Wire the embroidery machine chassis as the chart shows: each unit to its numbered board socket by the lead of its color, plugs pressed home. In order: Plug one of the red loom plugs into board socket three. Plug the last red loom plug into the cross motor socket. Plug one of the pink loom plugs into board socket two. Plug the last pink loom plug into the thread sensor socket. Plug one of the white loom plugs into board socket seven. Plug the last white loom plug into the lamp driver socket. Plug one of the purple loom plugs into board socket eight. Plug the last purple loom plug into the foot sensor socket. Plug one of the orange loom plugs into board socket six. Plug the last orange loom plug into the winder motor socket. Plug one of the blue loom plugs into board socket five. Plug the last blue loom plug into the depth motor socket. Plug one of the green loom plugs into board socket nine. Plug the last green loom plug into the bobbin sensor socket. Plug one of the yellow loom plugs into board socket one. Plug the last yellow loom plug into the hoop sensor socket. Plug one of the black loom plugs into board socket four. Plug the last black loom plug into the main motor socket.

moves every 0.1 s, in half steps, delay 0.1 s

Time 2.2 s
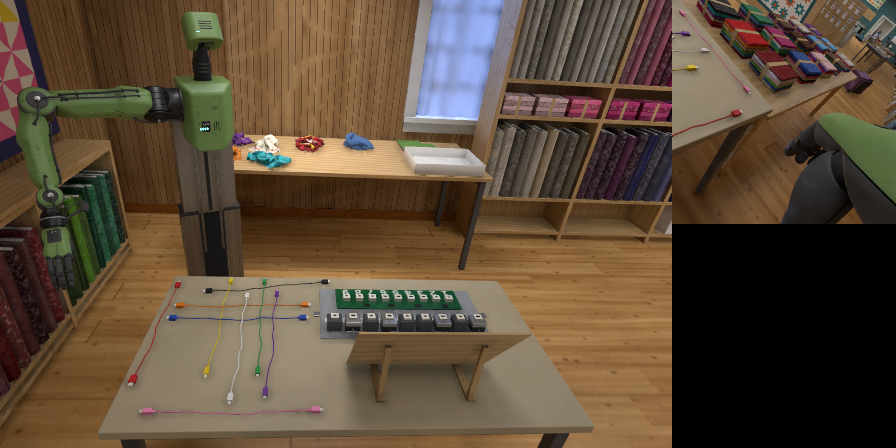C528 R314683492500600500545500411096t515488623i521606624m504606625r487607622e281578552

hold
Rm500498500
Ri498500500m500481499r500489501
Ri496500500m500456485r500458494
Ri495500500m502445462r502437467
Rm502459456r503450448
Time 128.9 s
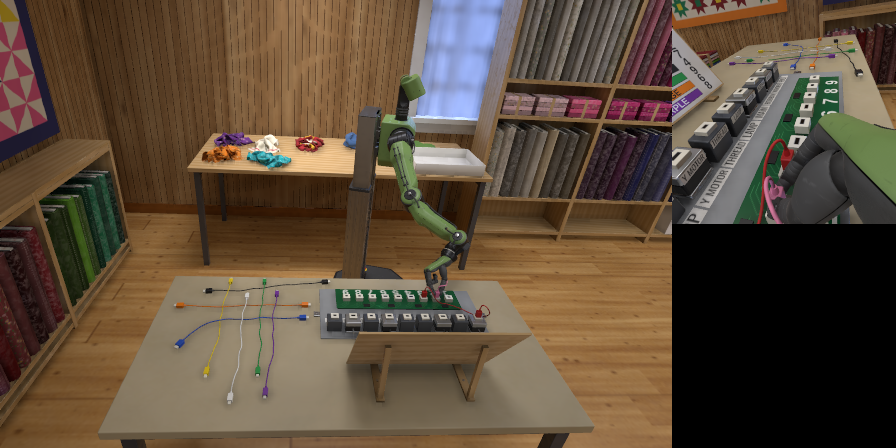C528 R606727552506576435400504495001t516534624i516556626m507545563r490544555e591679646

hold
R499516499504504499500t503533485
R499508499503510497500t502526490i505474488m500500502r500499503
R499506499t500508497i501494497m500500504r500499505
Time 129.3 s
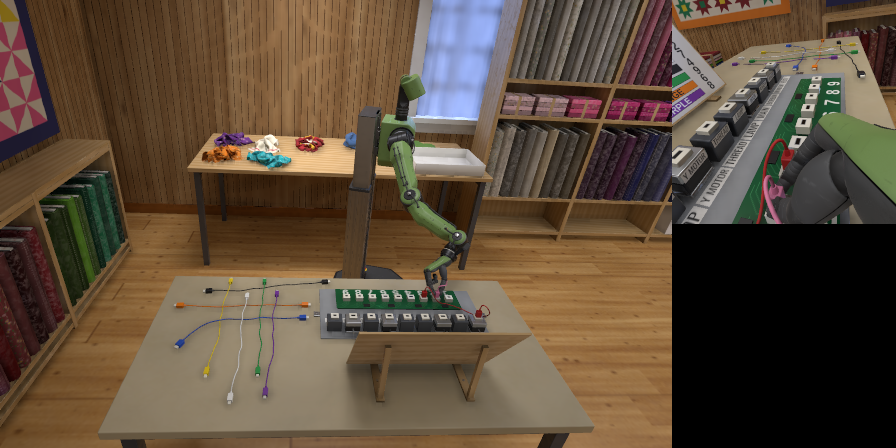C528 R606727552506576435400503494001t516534624i516556626m507545563r490544555e591679646

Rt500496500i499507500m500498508r500497507
Rt500494500i499509499m499499509r500499506
Rt500494500i499509500r500499505
Rt500495500i500504500m500500502r500499504
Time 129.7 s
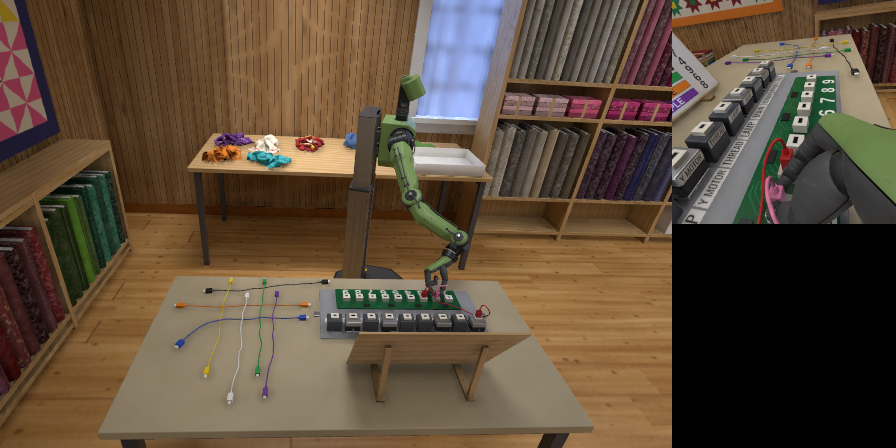C528 R606728552505576436400504497006t515531624i515561625m507543571r490541562e592679646

R500496506500502500500t500498500m500500501r500499502
R497490520504510504500i500499500
R492482538511518509500
R482460548512524516500t500501500
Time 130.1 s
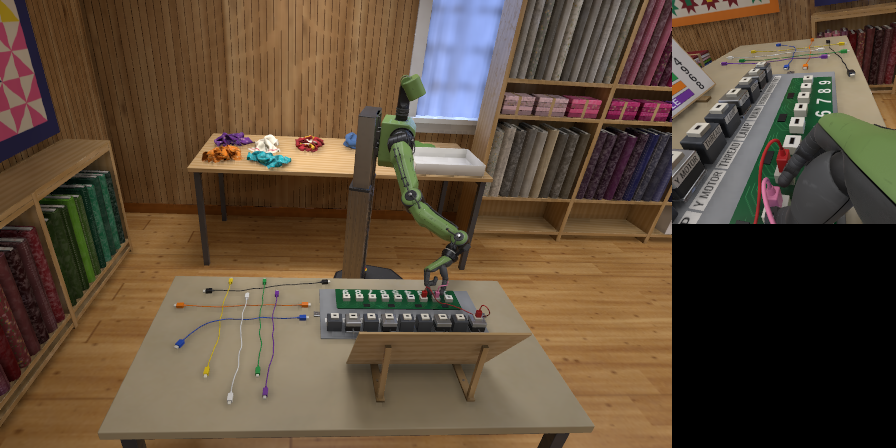C528 R605727554502577437400503501012t515527624i516565625m506543574r490540566e592679646

R479442550509524519500t500498500i500503500
R517442544497502514500
R564454542484476507500
R590470552480460502500
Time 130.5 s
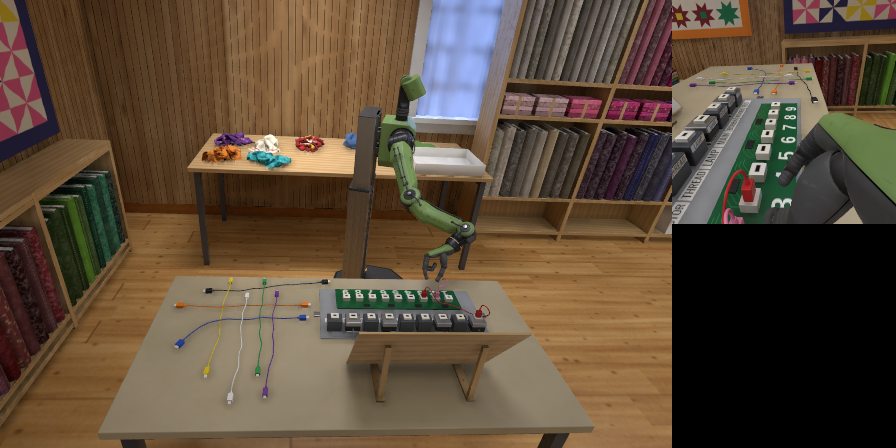C528 R606716564488578439401491509015t515526624i516567625m506544574r490540566e587679646

R594482568482454498500
R590494581485452495500
R579500590489454491500
R569504600493456490500
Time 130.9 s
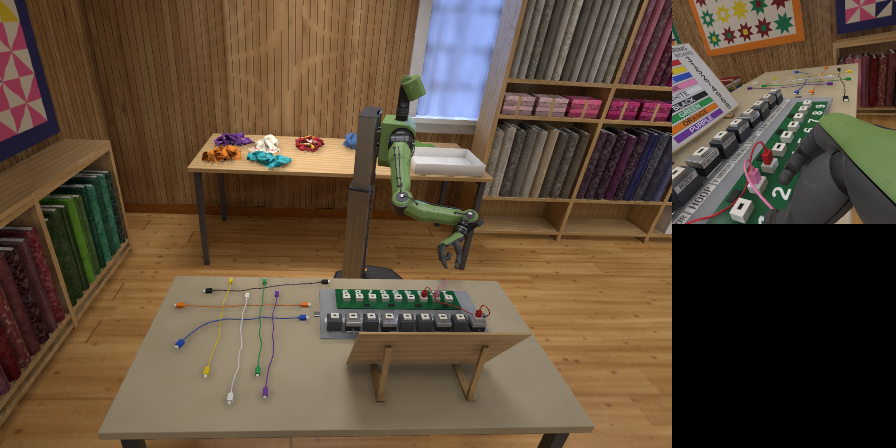C528 R624712577509570429402492480016t515525624i516568625m506544574r490540566e579683647

R560504608497456491500
R546504610502460490500
R535504607503464489500
R524504593505468490500
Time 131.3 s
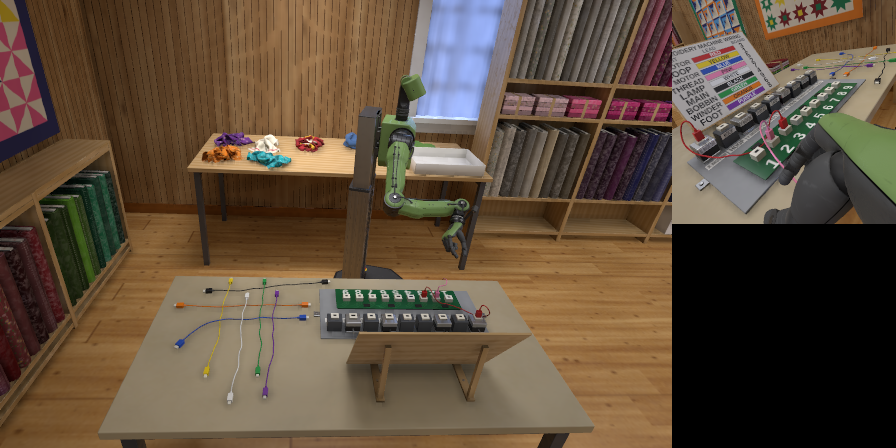C528 R637712600535566434413498451016t515525624i516568625m506544574r490540566e571685649

R515502574504476493500
R509502544503486497500
hold
hold
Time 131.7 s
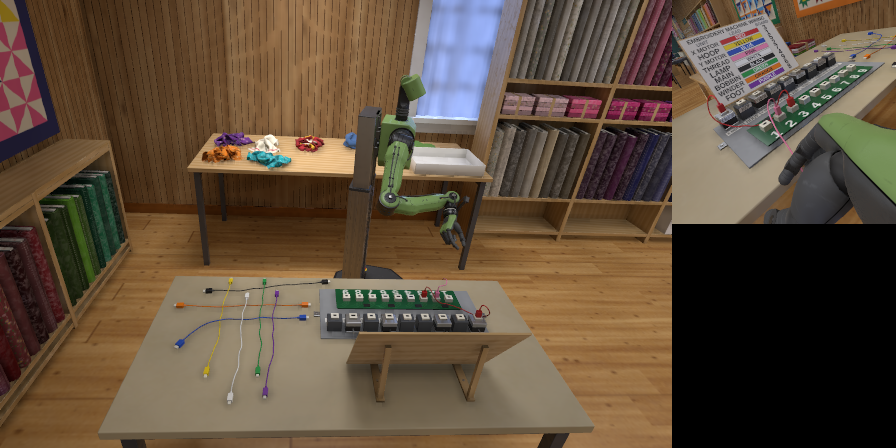C528 R641713616549566443423503437016t515525624i516568625m506544574r490540566e565685651

hold
hold
R501506501e500508500
R501520501e500520500
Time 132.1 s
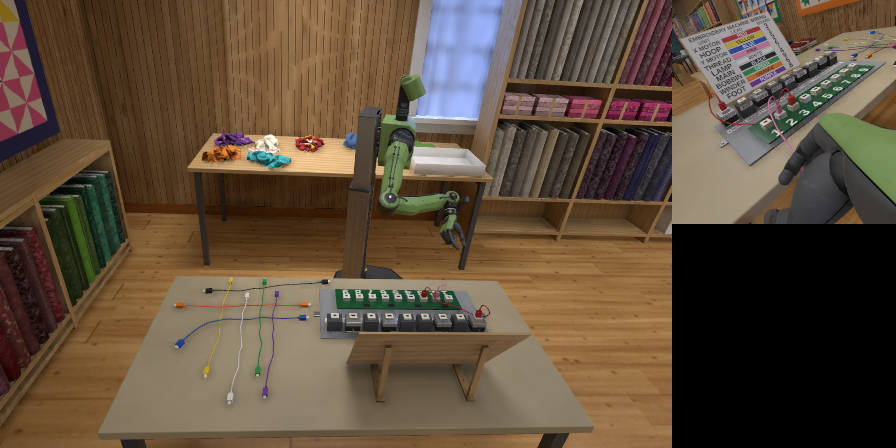C528 R641713616550566443423503436016t515525624i516568625m506544574r490540566e566685651

R500534500e500534500
R500544500e500542500
R501552501e500548503
R501558501e498550504
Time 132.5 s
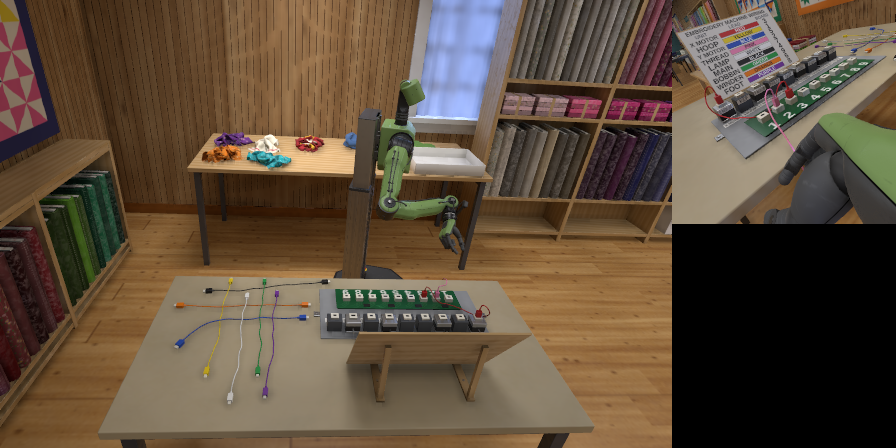C528 R641720616550566443423503436016t515525624i516568625m506544574r490540566e565692651

R501554501e497548503
R501546501e500544500
R501544501e500544500
R501544501e501546501
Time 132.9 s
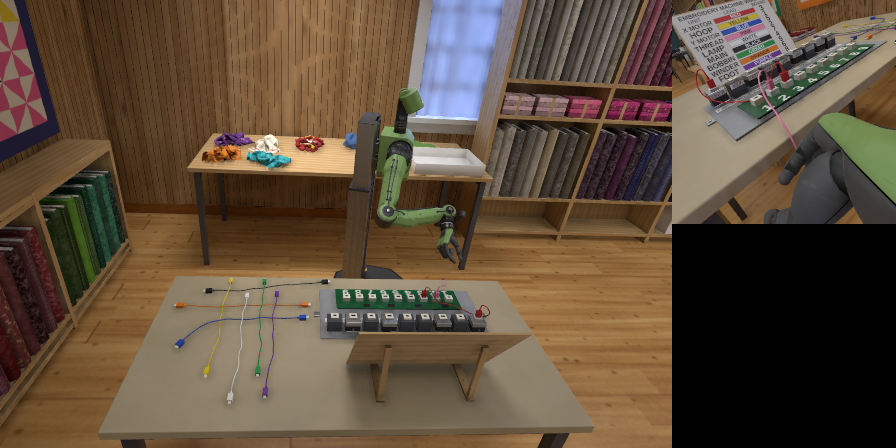C528 R641731616550566444423504436016t515525624i516568625m506544574r490540566e565703651

R501544501e501546501
R501544501e501544501
R501546501e500544500
R501540501e503544500
